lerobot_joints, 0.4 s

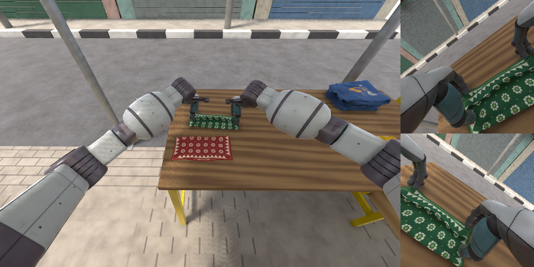R joints 83 41 -68 90 39 -66 52, 847 -192 834, -2 0 -100, 100 -2 -2, 52, tips 21 22 153, 30 95 155, 5 95 155. L joints 77 22 -54 82 29 -73 40, 873 37 833, -1 0 -100, -99 11 1, 51, tips 21 -22 153, 30 -94 155, 6 -94 155. Torso joints 460. Base. Head 0 48. Camera 205 0 1416, 67 0 -74, 0 -100 0
{"right_j1.pos": 83.2, "right_j2.pos": 40.9, "right_j3.pos": -67.7, "right_j4.pos": 90.4, "right_j5.pos": 39.2, "right_j6.pos": -66.1, "right_j7.pos": 51.8, "right_grip.pos": 44, "right_thumb_x.pos": 21.5, "right_thumb_y.pos": 22.1, "right_thumb_z.pos": 153.2, "right_index_x.pos": 30.2, "right_index_y.pos": 94.6, "right_index_z.pos": 154.9, "right_middle_x.pos": 5.4, "right_middle_y.pos": 94.5, "right_middle_z.pos": 154.7, "left_j1.pos": 76.6, "left_j2.pos": 21.8, "left_j3.pos": -54.4, "left_j4.pos": 82.5, "left_j5.pos": 28.6, "left_j6.pos": -72.6, "left_j7.pos": 40.5, "left_grip.pos": 43, "left_thumb_x.pos": 20.8, "left_thumb_y.pos": -22.4, "left_thumb_z.pos": 153.3, "left_index_x.pos": 29.8, "left_index_y.pos": -94.0, "left_index_z.pos": 154.7, "left_middle_x.pos": 5.7, "left_middle_y.pos": -93.9, "left_middle_z.pos": 154.8, "t1.pos": 460.1, "forward.pos": 0.0, "left.pos": 0.0, "turn_left.pos": 0.0, "pan.pos": 0.0, "tilt.pos": 48.1}

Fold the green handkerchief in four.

{"right_j1.pos": 82.9, "right_j2.pos": 40.7, "right_j3.pos": -67.7, "right_j4.pos": 90.3, "right_j5.pos": 39.3, "right_j6.pos": -66.3, "right_j7.pos": 51.8, "right_grip.pos": 46, "right_thumb_x.pos": 21.6, "right_thumb_y.pos": 20.3, "right_thumb_z.pos": 153.2, "right_index_x.pos": 30.2, "right_index_y.pos": 96.0, "right_index_z.pos": 154.9, "right_middle_x.pos": 5.5, "right_middle_y.pos": 95.9, "right_middle_z.pos": 154.7, "left_j1.pos": 76.3, "left_j2.pos": 21.6, "left_j3.pos": -54.5, "left_j4.pos": 82.5, "left_j5.pos": 28.3, "left_j6.pos": -72.5, "left_j7.pos": 40.7, "left_grip.pos": 44, "left_thumb_x.pos": 21.0, "left_thumb_y.pos": -21.7, "left_thumb_z.pos": 153.3, "left_index_x.pos": 29.8, "left_index_y.pos": -94.3, "left_index_z.pos": 154.7, "left_middle_x.pos": 5.8, "left_middle_y.pos": -94.2, "left_middle_z.pos": 154.8, "t1.pos": 460.1, "forward.pos": 0.0, "left.pos": 0.1, "turn_left.pos": 0.0, "pan.pos": -0.1, "tilt.pos": 48.1}
